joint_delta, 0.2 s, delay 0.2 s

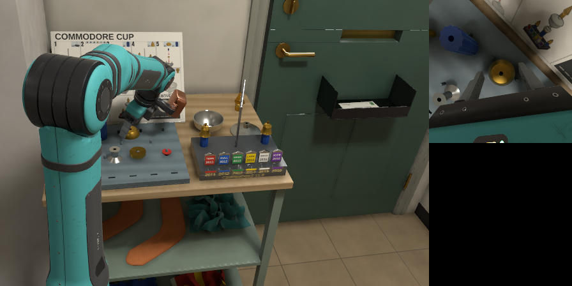R joints 7 1 115 27 61 89, 655 18 825, 13 39 -91, 95 -31 0, 72. Camera -502 -244 1590, 82 0 -57, 5 -100 8

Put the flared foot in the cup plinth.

R500503508503489494500
